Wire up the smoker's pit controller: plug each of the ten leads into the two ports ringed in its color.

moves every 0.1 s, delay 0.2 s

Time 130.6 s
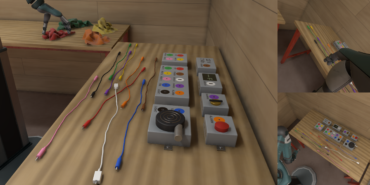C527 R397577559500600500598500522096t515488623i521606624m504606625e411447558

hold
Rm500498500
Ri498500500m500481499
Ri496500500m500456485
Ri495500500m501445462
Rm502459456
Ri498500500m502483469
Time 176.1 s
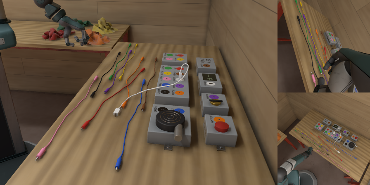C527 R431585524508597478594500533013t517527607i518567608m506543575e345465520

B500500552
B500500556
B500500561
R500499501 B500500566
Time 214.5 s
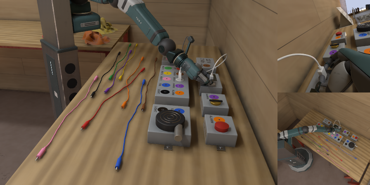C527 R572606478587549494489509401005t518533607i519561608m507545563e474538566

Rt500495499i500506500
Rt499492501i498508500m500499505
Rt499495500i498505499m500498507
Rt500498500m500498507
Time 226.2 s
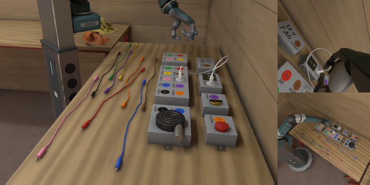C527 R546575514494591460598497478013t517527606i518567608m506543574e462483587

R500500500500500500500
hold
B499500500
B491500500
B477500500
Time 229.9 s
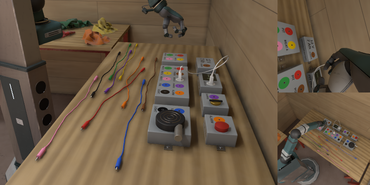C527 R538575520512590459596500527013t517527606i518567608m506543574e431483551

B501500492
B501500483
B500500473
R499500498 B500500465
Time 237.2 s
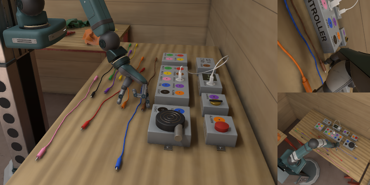C527 R495615450488589456599510493063t515493624i515600625m506543574e432492504

R483500503500502500500
R484500503
R488500503500501500500
R493500501
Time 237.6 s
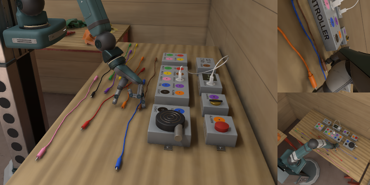C527 R490615451487589456599510491063t515493624i515600625m506543574e430491504

hold
hold
R500500500
R500499500
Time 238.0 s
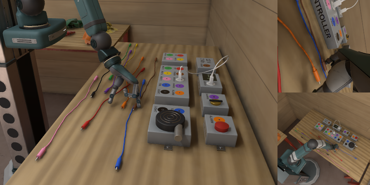C527 R486615452487589456599510490063t515493624i515600625m506543574e429489504

R500495500
R501489500
R502482500500501499500
R504478501501502498500t501506500i500495500
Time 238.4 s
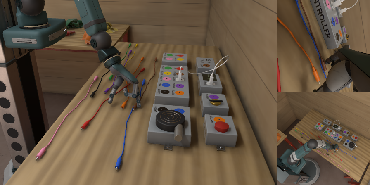C527 R486614452487589456599510490063t515493624i515600625m506543574e428489504

R506486503503505496500t501511499i500489499
R508496504505508493500t500511496i499489496
R507502504504508493500t500511490i500489489
R506503504503506495500t500512483i500488483
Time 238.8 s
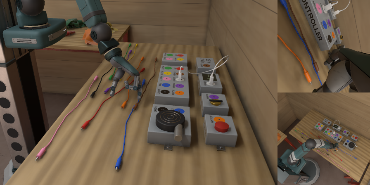C527 R488607452488590458599507487054t515499625i515594626m506543574e426485507

R503502503502503497500t501510486i501490486
Rt501511491i502491493
Rt501510497i502491498
Rt501512499i501488500
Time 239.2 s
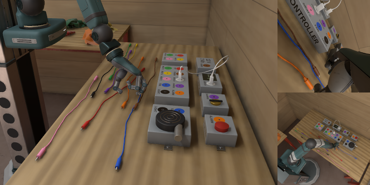C527 R490608454492593463598500478030t516515609i516577609m506543574e427485507

Ri500495500
Ri500495500
Rt500503500
Rt499495500
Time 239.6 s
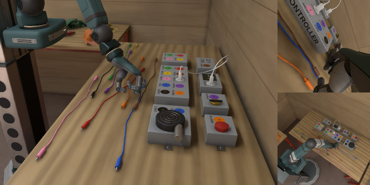C527 R490608454492593463598500478012t517527606i517566608m506543574e427485507

Rt500500499i501493498m500500498
Rt500502500i500499500m500501500
Rt501505498i501496498m500500499
R503503497498498500500t500500501i499502501
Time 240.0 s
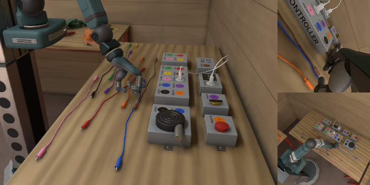C527 R490608454492593463598500478011t517527606i518562607m506543574e427485507

R507507494494495501500t500501501m500500501
R512512490491491501500t500500501
R515515488488489502500i500501500
R513517490490491501500
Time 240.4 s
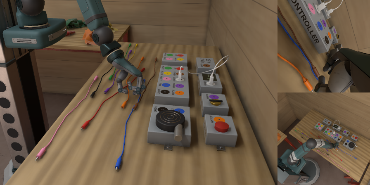C527 R492610453493591460598500482007t517531606i518562607m506543573e428487506

R507518494494495501500
R503515498
R501511500
R502506500
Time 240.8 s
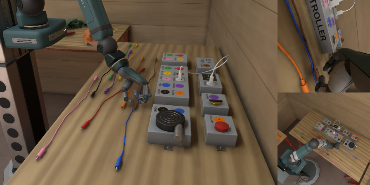C527 R497616448497585447600500494007t517531606i518563608m506544574e433495503

R506502499
R508500499500499500500
R509500499
R505501499
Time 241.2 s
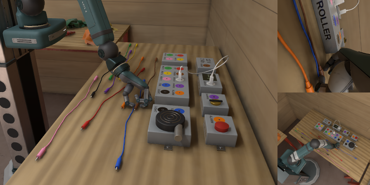C527 R498619448497585447600500494007t517531606i518563608m506544574e435498502

R501502499
R499503500
R499504500t500502500i500498500
R499504499t501501500i500499500
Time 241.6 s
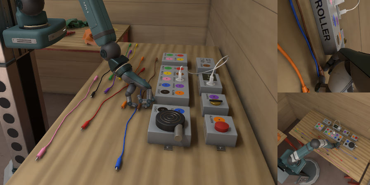C527 R500620447497585447600500495007t517531606i518562607m506544574e435499502

Rt502504499i501496498m500500498
R500503499t502507498i501494497m500500497
Rt502508498i501493497m500500497
Rt502507498m500500497
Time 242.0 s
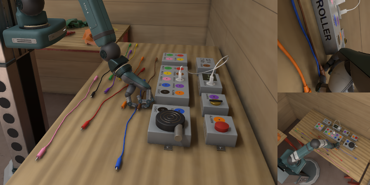C527 R500620447497585447600500495005t516532605i518561607m506544574e435499502

Rt502507498i501495498m500500497
R500502500497498499500t502507498i501494498m500500497
R500502500493495499500t502507498m500500497
R500503500489492500500t502508497m500500497
